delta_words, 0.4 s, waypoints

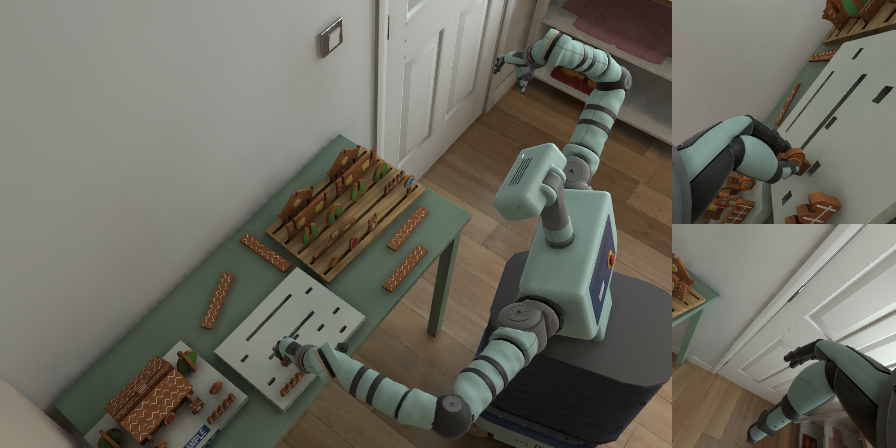R 421 1352 1359, 0 100 0, -59 0 80, 81, tips 13 -10 103, 18 89 104, 3 90 105. L -180 1580 659, -23 97 3, 75 20 -63, 4, tips 13 -32 105, 18 -48 106, 3 -48 105. Base. Camera 1647, -3 83 55, 100 4 0

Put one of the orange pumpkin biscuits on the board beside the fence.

R right 0 tipaway 0 L left 2 away 4 tipaway 2 cw 3 tipleft 1 close 4t500491497i499507498m500504499 B500500500
